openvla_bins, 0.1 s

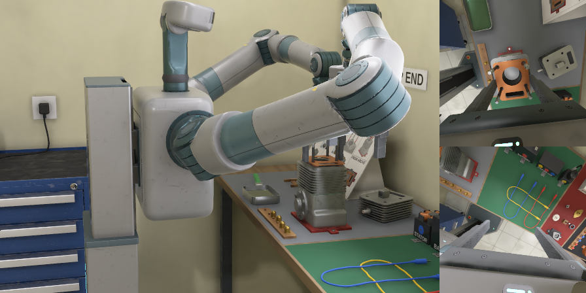R 287 -1 1269, 0 98 21, 54 18 -82, 128. L 291 29 1686, 0 98 21, 98 -5 21, 92. Base. Camera 1428, 0 -98 -21

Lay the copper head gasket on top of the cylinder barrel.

128 128 128 128 128 128 255 128 130 128 128 128 128 177 128 128 128
